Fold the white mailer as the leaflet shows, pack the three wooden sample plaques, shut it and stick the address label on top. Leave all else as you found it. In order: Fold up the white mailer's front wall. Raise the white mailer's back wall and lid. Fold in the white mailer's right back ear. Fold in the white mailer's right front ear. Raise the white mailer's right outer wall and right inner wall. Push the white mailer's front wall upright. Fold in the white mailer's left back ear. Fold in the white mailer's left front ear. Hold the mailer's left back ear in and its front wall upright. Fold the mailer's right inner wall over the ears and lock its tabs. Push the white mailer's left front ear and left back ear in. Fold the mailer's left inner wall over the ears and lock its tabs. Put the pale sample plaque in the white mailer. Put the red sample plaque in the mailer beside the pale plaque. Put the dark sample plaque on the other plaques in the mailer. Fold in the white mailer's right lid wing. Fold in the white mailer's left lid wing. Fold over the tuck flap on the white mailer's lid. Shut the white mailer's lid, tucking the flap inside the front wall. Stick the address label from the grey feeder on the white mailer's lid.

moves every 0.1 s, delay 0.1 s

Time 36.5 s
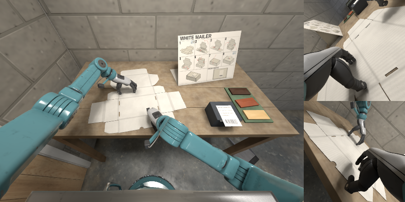C551 R501622314494599515462484591026t517519606i516575607m507544574e577605257 L461625368500600503403501478073t515497624i521409625m504409625e428569295 E500552

R500502500500500500500
Li499499500
Lt499502501
hold
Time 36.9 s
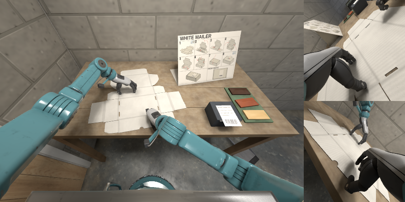C551 R501624314494599514461484591026t517519606i516575607m507544574e576605257 L461625368500600503402501478074t515497624i521408625m504409625e428569295 E500552

hold
R499500499 Li501501500
R499500498
hold
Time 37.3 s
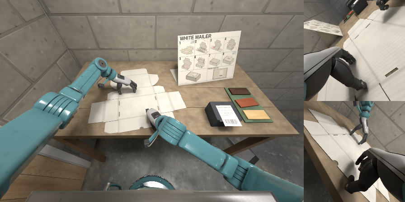C551 R500623314494599514461484591026t517519606i516575607m507544574e576605257 L461625368500600503403500478073t515497625i521409625m504409625e428569296 E500552

Lt499503499
hold
hold
L499507500
L499512500
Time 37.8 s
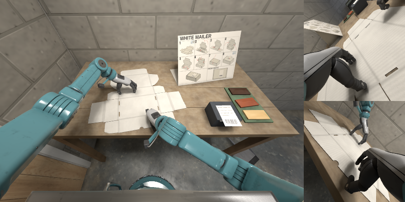C551 R500623313494599514461484591026t517519606i516575607m507544574e576605257 L461625368500600503403500478075t515499625i521409625m504409625e428569295 E500552

hold
L498513499i499499500
Lt499499500
Lt499498500i499498500
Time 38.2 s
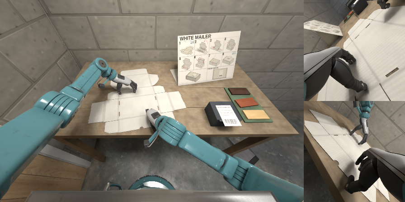C551 R500624314494599514461484591026t517519606i516575607m507544574e576605258 L461625369500600504402501478076t515500624i522409625m504408625e429569296 E500552

Lm501499501
Lt499497500
L498516499i499498500
Lt499496500i499498500
hold
Lt499495501
Li498498500
Lt498494501
R500502502 L498517498m499499501
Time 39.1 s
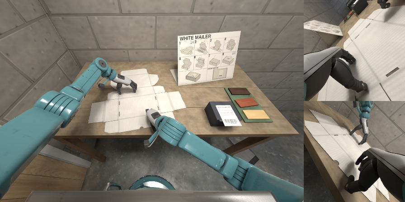C551 R500623314494599514461484591026t517519606i516575607m507544574e576606258 L461625370500600504403501478077t516501624i521408625m505409625e429568297 E500552

R500508502501500500500
R500515503 Lt498493501
R499516503e505500497 Lt498492501i501500500
R499512504
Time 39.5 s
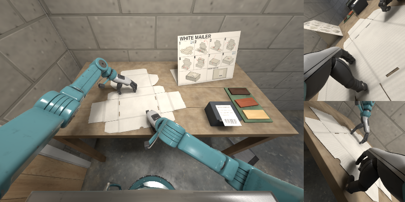C551 R500628314494599516461483591026t517519606i516575607m507544574e577606256 L461625370500600504403501478077t516500624i520407625m505409625e429569297 E500552

R499507507 Lt497491500
R499503508 Li501501500
R499502507500500500500t500499501 Lt497490500
Lm498499501
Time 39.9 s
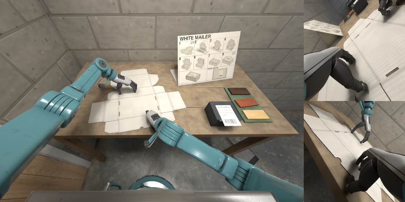C551 R500629316494599516461483591026t516519606i516575607m507544574e577606257 L461625370500600504403501478077t516500624i520407625m505408625e429569297 E500552

Rt501499501 Lt497489501i501502500
Rt500500501
Lt497489501i501502500
Lt497488501
R499503503t499500500
Lt497487501i501502501
R500503503
hold
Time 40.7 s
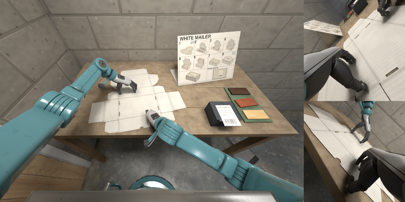C551 R500629316493599516461483591026t516518606i516575607m507544574e577605258 L461625370500600504403501478077t515499624i521408626m504408625e429569297 E500552

Lt497487500
L499517499i500503500m499500501
hold
Lt497486500
R500503503
R500503504 Li500503500
Lm499501501
Lt497485500i500503500
Rt499501500 Lt496484501
Lm499501502
hold
R500502504 Lt497484500
R500501504501500501500 Lt497484500m499501501
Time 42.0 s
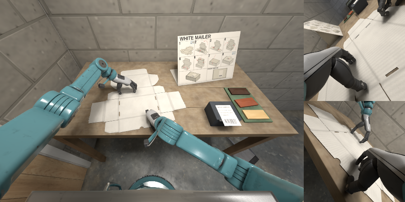C551 R500629317493599516461483591026t516518606i516575607m507544574e577605258 L461625370500600504403501478075t515499625i521410625m504408625e429569297 E500552

R500500504503500501500 Li500499500
R500499503503500501500t499502500 Li500498500
R500498503504500502500 Lm499502501
R500497503505500502500 Li500498500
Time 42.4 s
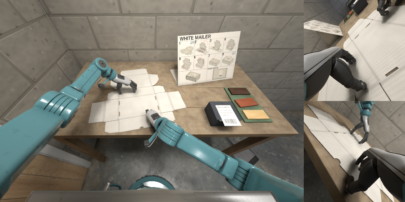C551 R500628317492598519462480590027t516518607i516575607m507544574e578606257 L461625370500600504403501478074t515498624i521410625m504407625e429569297 E500552

R500495502507500503500 Li500498500
R500493502510500504500
R500494502510500504500t500503499 Lt497486500
Li499499500
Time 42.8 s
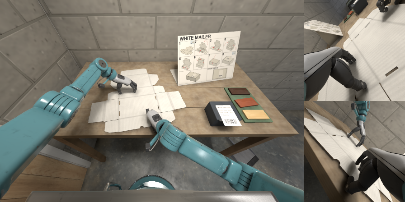C551 R500626317488595528463469588027t516518607i516575607m507544574e580606254 L461625370500600504403501478074t515497624i521408625m504408625e429568297 E500552

Lm500503501
R499500503
Rt501503498 Lt498487500i500501500
R499500503501500501500
R500499503507500503500
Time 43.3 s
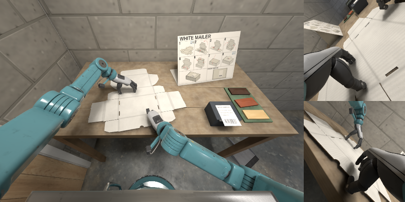C551 R500625317487593533463464586026t516518607i516575607m507544574e581607252 L461625370500600504403501477074t515497624i521407625m504408625e429568297 E500552

R500497503513500506500t501502499
R500496502516500507500 Li501501500
R500497502515500507500 Lt498488500
R500499502510500504500t500501500
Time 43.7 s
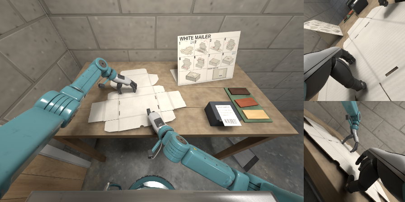C551 R500623317479585549467447578025t517520606i516575607m507544574e584608243 L461625370500600504403501477074t515497624i521408625m504408625e429568297 E500552

Rt499499501 Lm500503501
R500501502t499498501 Lt498488500
hold
hold
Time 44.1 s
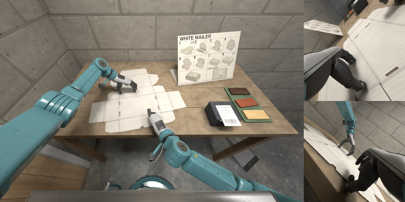C551 R500623317477581554468441575026t517519606i516575607m507544574e584608241 L461625370500600504403501477074t515497624i521409625m504408625e429568297 E500552

Lt499489500
hold
R499502504 Lt499489501
Lm500503501
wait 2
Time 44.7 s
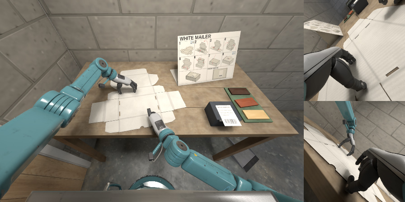C551 R500623318477581554468441575026t516519606i516575607m507544574e584608242 L461625370500600504403501477074t515497625i521409625m504408625e429568297 E500552

hold
R500494487499499500500e506499496 L496517490
R499487473499497500500e509499490 L494517483
R497490468497494498500e511498492 L493517477t500490500i499500500m501503500
R494497471495490497500e511496499 L493516475t506494500m502503500
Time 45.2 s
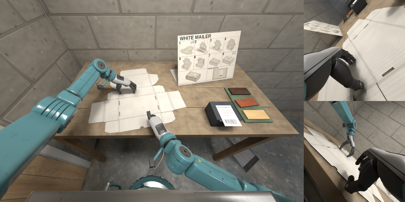C551 R500619310476582553466442574026t516519606i516575607m507544574e586607239 L460625367500600506403501477069t507492624i521408625m503408625e425572294 E500552

R492502473494488497500e512494504 L493516475t510498501
R492504476494488497500 L493515475t513502502i501501501m502502501
R494503485496492498500 L493515475t515505502
L493515477t517508501
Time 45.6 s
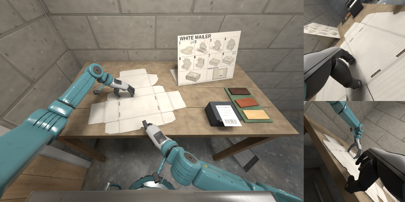C551 R497620298472586542452450572026t516519606i516575607m507544574e591606240 L458625359500600506402501478063t506487624i520408626m504410625e417579287 E500552

L495516484t518510501i501501500m501501500
Lt518511501m501500500
R500501501 L497516493t518512500
Lt518513500m500498500
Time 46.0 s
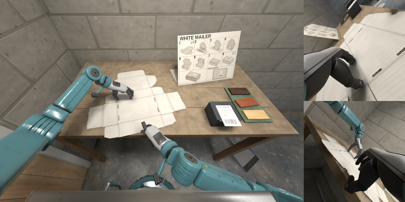C551 R496620298472587541451450571026t516519606i516575607m507544574e591605240 L458625355499600506402500478066t512491625i521409626m505411626e413581283 E500552

Lt517513499
Lt513512499m499498500
Lt513513498i501499499
R499500500 L496516495i501498499m499498500
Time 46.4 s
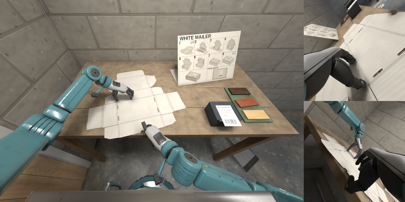C551 R496620298472587541451450571026t516519606i516575607m507544574e591605240 L458625355499600505402501479069t516494625i521410626m505409626e413581283 E500552

Lt512513498m499499500
Lt510512498i500498500
Lt509512498m499498500
Li499500500m499497500
Lt508512498
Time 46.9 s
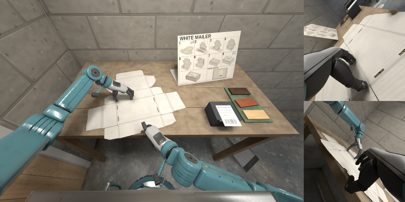C551 R496620297472587541451450571026t516519606i516575607m507544574e591605240 L458625355500600505402501479073t518497624i522408625m504410625e413581283 E500552

R490500500500497500500 L495509496t508512499
R473501500500491500500 L495499497t507512499i499500501m500498501
R460501500500487500500 L498492504498497499500t500504500
R457501500500486500500 L502490517498495500500t492493501
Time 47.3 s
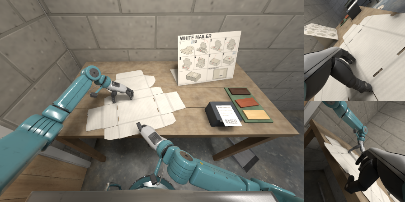C551 R489620297469587539445450567026t516519606i516575607m507544574e589606242 L457624353500600503402500478086t525508623i521408625m503406625e413581282 E500552

R457501499500485500500e477499531 L504496522498494500500t491490501m501501500
R457502499500485500500e477496532 L503505520498495500500m500502500
R457502499499485500500e475494531 L501514513499497500500
R457501498499486500500e474493529 L501518505t499498500
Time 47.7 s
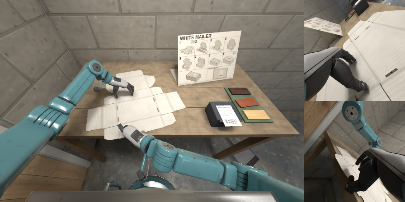C551 R471621296461587532432450554026t516519606i516575607m507544574e578606254 L458624361500600500404500471076t516499624i521408626m504408626e418577288 E500552

R467501499500489501500 L500517501
R483502501 L498517500i500500499
R496502502499498500500 Lm499497500
Lt499496501m499496501
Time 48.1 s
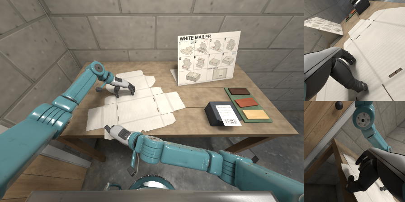C551 R459621296458587526426450545026t516519606i516575607m507544574e569604264 L459625363501600501404501471076t516501624i521409625m505411625e421576290 E500552

Lt499495501i500499500
Lt498494501m499495501
Li500499500m498494501
hold
R500501503 Lt498493501m498494502
hold
Lt497493501m498494502
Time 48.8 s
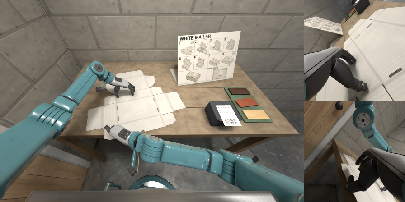C551 R460621296458587526426450545026t516519606i516575607m507544574e570604264 L459625363500600501404500470076t516500624i522408625m504410624e421576290 E500552

hold
Lt497492500m498493502
R499503502
R499513503500500501500 Lt496491500
R499522503501500502500 Lm498493502
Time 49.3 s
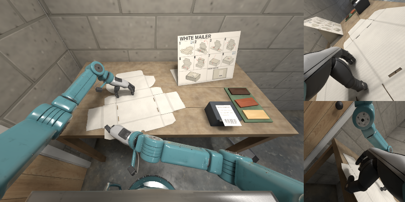C551 R459623296457586526426450545026t516519606i516575607m507544574e570604264 L459625363501600501405501470076t516500624i521408625m504409625e420576290 E500552

R500524505501500502500
R499519507501499502500 Lt496491500
R498511512
R497503514500500501500 Lt496490500m498493501
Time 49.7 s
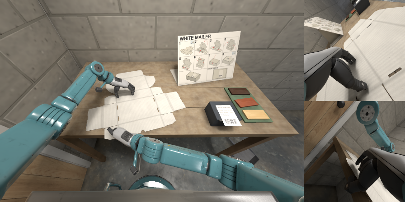C551 R459630298455585527427447544026t516519606i516575607m507544574e570605261 L459625363501600501405501470075t516499624i521408625m504409625e420576290 E500552

R497495511501500502500
R499489507502500503500 L499517499t495490500m498492501
R502486506503501505500 Lm497493502
R504484507504503507500 Lt495490501
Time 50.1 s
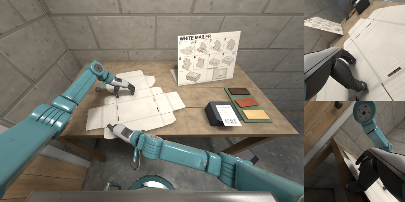C551 R458627301452583529429444543026t516519606i516575607m507544574e570605262 L459625363501600501405501470075t516499624i521408625m504408625e420576290 E500552

R505483508505504508500
R506483509505504507500
R504490507503502505500
R501497504501501502500t499500500 Lt496489500
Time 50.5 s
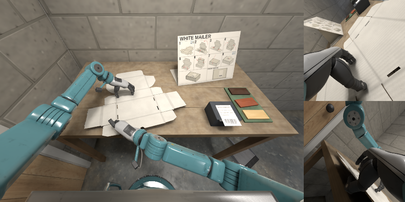C551 R460619304445575537438434542026t517518606i516575607m507544574e571607257 L459625363501600501405501470075t515499624i521408625m504409625e420576290 E500552

Lm498492501
hold
hold
R514498508499504500500e509499499
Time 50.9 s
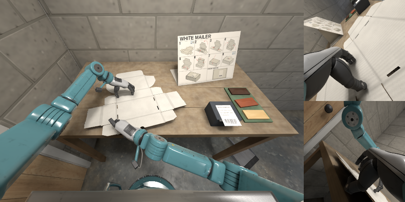C551 R460619304445574538439433542026t516518607i516575607m507544574e571607256 L459625363501600501405501470075t515498624i521408625m504408625e420576290 E500552

R529494514498509499500e517499495
R537492517498511498500t499501500e520498494 Lt495490500m499493501
R537492518497511497500
R537491519496511496500
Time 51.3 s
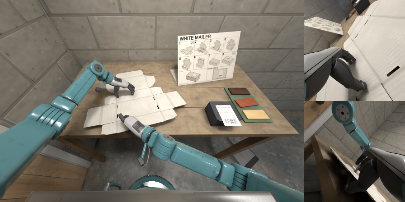C551 R472616309451576543443435550027t516518607i516575607m507544574e577607254 L458625363501600501405501470075t515498624i521408625m504408625e420576290 E500552

R538490519495511495500 Lm499494502
R538488520493511494500t499501499
R536486520492512493500
R531484521491513493500
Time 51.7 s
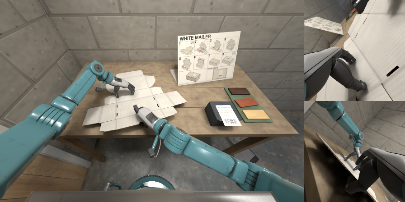C551 R488611317464583543448444564026t516518607i516575607m507544574e584604255 L459625363501600501405501470075t515498624i521408625m504408625e420576290 E500552

R526482522490512493500e498490525
R517479522488511492500 L499518499498500501500
R508477523486510492500
R501475524485508492500t500501499
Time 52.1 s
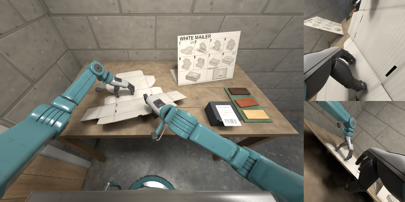C551 R498603324480592535455460580026t516518607i516575607m507544574e583601265 L458625363501600501405501469074t515498624i521408625m504408625e420576290 E500552

R498473527484507492500e469472549
R496473531484506492500e475459553
R494474534484506492500t500501499e479450552 Lt496490501
R493477535483504492500t499501499e481446545
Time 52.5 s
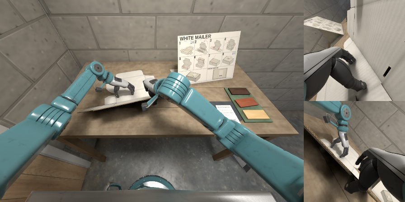C551 R498592334493599515460484590026t517519606i516575607m507544574e571589284 L459625363501600501405501469074t515497624i521408625m504408625e420576290 E500552

R492481533484502493500e482449535 Lt496491501m499494501
R495488522490501496500e489467520
R498496510496501499500
hold
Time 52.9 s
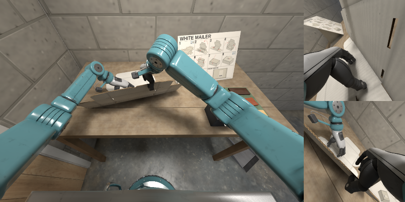C551 R496585344502600496463504593025t516519606i516575607m507544574e564570299 L459625363500600501405501469074t515497625i521408625m504408625e420576290 E500552

Rt500499500
Lt496492500m499494501
hold
Lm499495501
R500502504t501500500 Lt496492499
hold
R500502503t501500500
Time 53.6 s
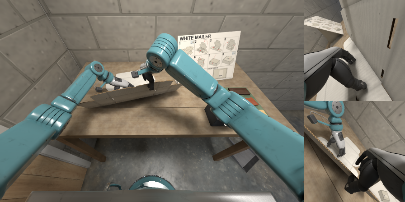C551 R496585344501600497463503593026t516518606i516575607m507544574e564570299 L459625363500600501405501469074t515497625i521408625m504408625e420576290 E500552

Rt501500500 Lt496492500
hold
Rt501500500
R502506495503500501500e510504497
R505515480509500504500t501501500e524517489
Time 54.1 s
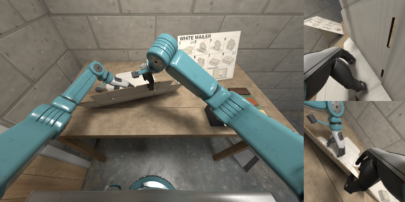C551 R496585344501600497463503593027t518518606i516575607m507544574e566570298 L459625363501600501405501469074t515498624i521408625m504408625e420576290 E500552

R508524469513500505500 Lm499496502
R508529467514500506500t501501500 Lt496492501
R507531470514500506500
R507533473513500505500t500501500
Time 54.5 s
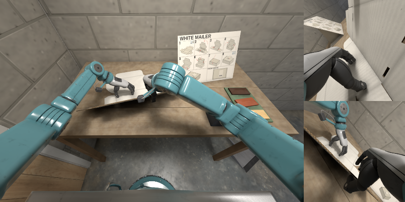C551 R498593333495599514464485592026t519518606i516575607m507544574e575580291 L459625363501600501405501469075t515498624i521408625m504408625e420576290 E500552

R507536477512500505500t499500500 Lt497492501
R505538482510500504500t498500500
R504539486509500503500t498500500e518517469 L499509497t497493500m499495501
R503539489509500503500t498500500e516514471 L500493496t497493500m499494501
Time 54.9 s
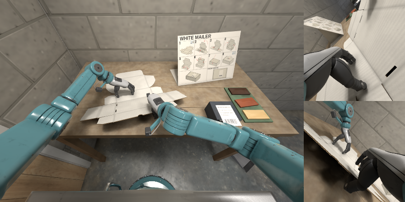C551 R501607323487594532466466587026t518519606i516575607m507544574e586591277 L459625363501600501405501469074t515498625i521408625m504409625e420576290 E500552

R503530491507499503500 L502482490499500500500t498498500i500497500m500492501
R502515494 L506477481500498500500t501505500m501497500
L507482473500497500500t503510500i500496500m501499499
L508486472499497500500t503509500m501501499
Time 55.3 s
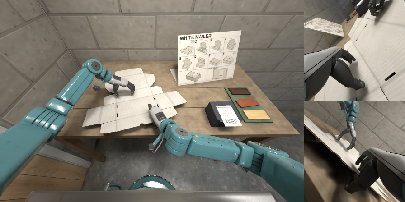C551 R502618319484590541466456583026t516519606i516575607m507544574e591595267 L460619358500600500405500468075t512494625i521406625m503401626e415578286 E500552

L508489471499497500500t502508499i500496500m500499499
L507491470500496500500t501505500
L505498468500496499500t500503500
L502509467499497499500
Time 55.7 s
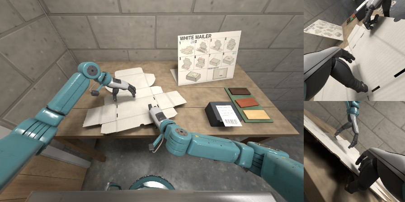C551 R502619319484590540466456584026t516519606i516575607m507544574e591595267 L463613346499600501407500463088t515505624i521401625m504401625e409583278 E500552

L501517473499498500500
L500520485
L500520495
L500520500
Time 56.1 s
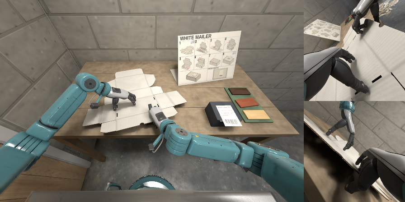C551 R502619319484590540466456584026t516519606i516575607m507544574e591595267 L464619335500600500408500460090t515506625i521401625m504401625e404587270 E500552

L500520500
L500523500
L499523500t499498500
L498518499499500501500t498497500
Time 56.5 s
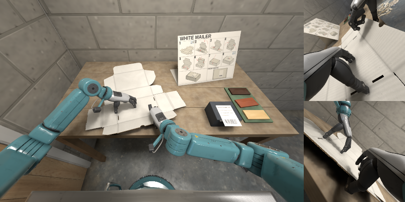C551 R502619319484590540466456583027t516517608i516575607m507544574e591596267 L464624336501600501408501460092t517508624i522401625m504401625e405589269 E500552

Rt500502498 Lt498495501m500499502
Lt497495501
Lt497494501m500498502
Rt500502498 L498515499t497494501
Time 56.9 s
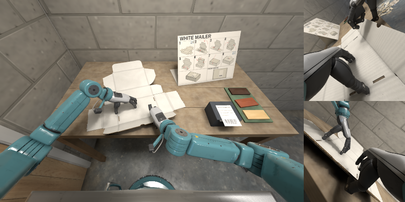C551 R502619319484590541466456583027t517518607i516575607m507544574e591596268 L464625336501600502409502460092t516509624i521401625m504401624e405590268 E500552

R499495507497500499500 Lt497493501m500498502
R498486518492499497500 L498517499
R495481527492499497500t500502498 Lt496492501m499498502
R493482531497499499500t500502498 L498518499m499498502
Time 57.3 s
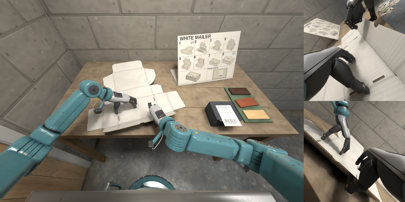C551 R501616323485592535465462585026t517518607i516575607m507544574e588592274 L464625336501600502409502459092t516508624i521401625m504401624e405590268 E500552

R492489531504499501500 Lt496491502m499498503
R492497532509500504500
R492507532511500505500e495502500 Lt495490502
R492516530510500504500t499501499e494504499
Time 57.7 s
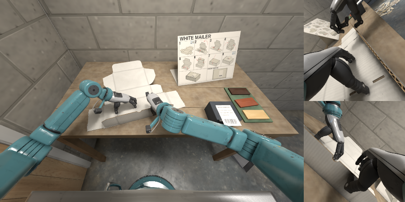C551 R498612334483590540465457583025t518519606i516575607m507544574e586591277 L464625336502600502409503459092t516508624i521401625m504401625e405590268 E500552

R494518524507500502500 Lt495490502
R497512513t498500499 Lt495489502m500497502
Rt499499500
Rt499499500 Lt495489501
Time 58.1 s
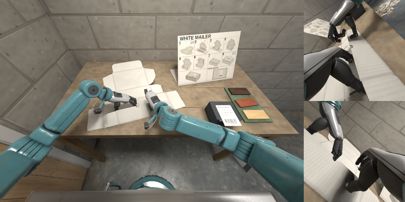C551 R496616343480585549467447578024t517520605i516575607m507544574e583593277 L464625336502600502409503459091t516507624i521401625m504401626e405590268 E500552

Rt499498500
R501503503 Lt494489501m500497501
R503496497498500500500t498498500 L499519499t494488501
R505488490495499499500 Lm500498501
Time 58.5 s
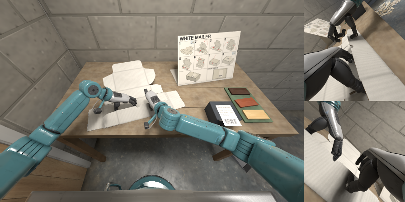C551 R496616343480585549467447578025t517519606i516575607m507544574e584592277 L464625336502600502409503459091t516507624i521401625m504400626e405590268 E500552

R506482485493499497500 Lm500498501
R506479484492500496500t500499500 Lt494487501
R504473487489500496500
R503467491488500495500e495480522
